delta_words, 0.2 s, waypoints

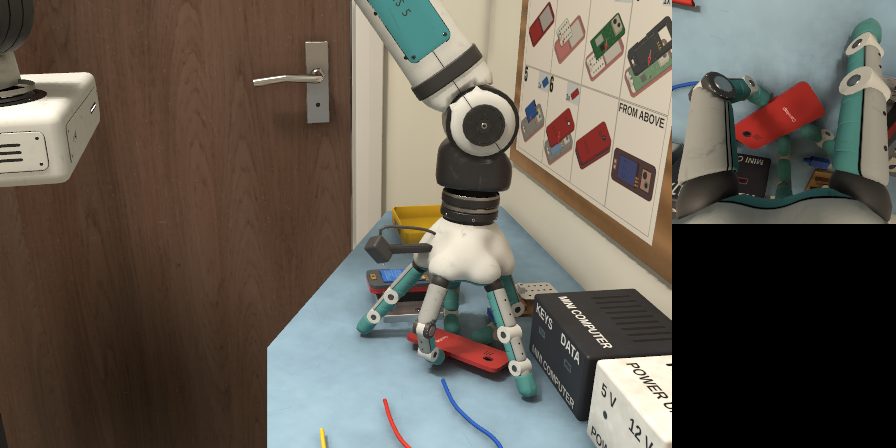R 127 393 651, -6 99 -8, 63 10 77, 48, tips 0 -38 138, 100 -33 140, 17 24 132, -17 23 132, -100 -32 140. Camera 400, 0 35 94, 100 1 0

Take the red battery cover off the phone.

R right 0 open 2t500499501i501500500m501500499r499500499l499500500
